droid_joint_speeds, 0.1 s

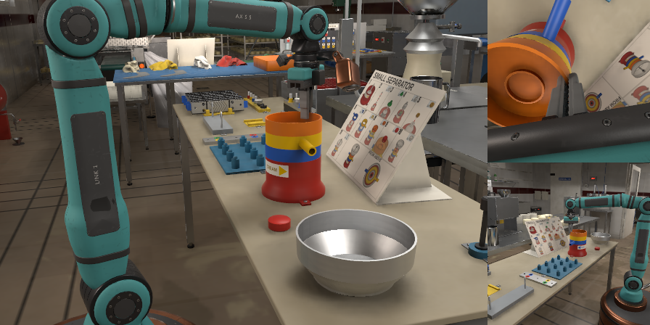R joints 5 -6 103 0 83 65, 591 -51 184, 0 0 -100, 94 34 0, 3. Camera -234 -986 445, 53 79 -30, 83 -56 -3

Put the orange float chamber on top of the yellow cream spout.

[0.00, 0.00, 0.00, 0.00, 0.00, 0.00, 0.78]
